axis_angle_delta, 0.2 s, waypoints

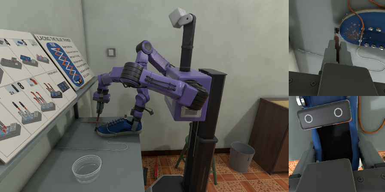R 349 -45 44, 28 3 -96, 8 -100 -1, 73. L 566 -30 159, 21 3 -98, -98 7 -20, 9. Base. Camera 321 885 567, -4 -95 -31, -100 4 2

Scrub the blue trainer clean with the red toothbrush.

right position: 0.1 0.0 -0.6; rotation: -0.31 -0.17 0.94 0.6; gripper: 6.3
left position: -0.1 0.7 -0.1; rotation: -0.79 0.48 -0.39 3.4; gripper: 0.0
base: 0.0 0.0 0.0
